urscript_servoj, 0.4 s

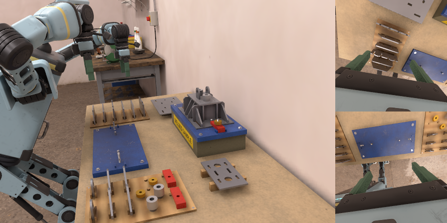R joints 36 120 34 127 -42 98 -131, 292 -319 330, 0 0 -100, 0 -100 0, 110. L joints 139 21 -88 92 108 -98 72, 495 66 241, 0 0 -100, 0 -100 0, 110. Torso joints 366. Base. Camera 226 -1420 536, 29 90 -33, 94 -33 -7
servoj([0.6200, 2.0909, 0.5905, 2.2208, -0.7355, 1.7175, -2.2867]) # right
rq_move(0) # right
servoj([2.4294, 0.3722, -1.5354, 1.6006, 1.8902, -1.7150, 1.2591]) # left
rq_move(0) # left
set_torso([0.366])
set_base([0.000, 0.000, 0.0000])

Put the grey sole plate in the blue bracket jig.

servoj([0.6215, 2.0895, 0.5900, 2.2213, -0.7356, 1.7192, -2.2865]) # right
servoj([2.4299, 0.3720, -1.5351, 1.6018, 1.8904, -1.7148, 1.2605]) # left
set_base([0.053, 0.053, -0.0574])
